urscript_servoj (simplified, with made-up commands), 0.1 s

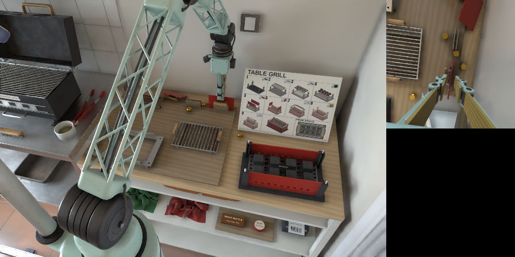R joints 2 49 90 0 41 -100, 893 -25 115, 0 0 -100, 99 15 0, 26. Torso joints 153. Base. Camera -176 -402 1054, 61 32 -72, 41 -91 -5
servoj([0.0284, 0.8489, 1.5698, -0.0022, 0.7204, -1.7520])
rq_move(217)
set_torso([0.153])
set_base([0.000, 0.000, 0.0000])

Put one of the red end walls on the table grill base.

servoj([0.0288, 0.8582, 1.5752, -0.0027, 0.7040, -1.7523])
set_base([0.000, 0.000, 0.0003])
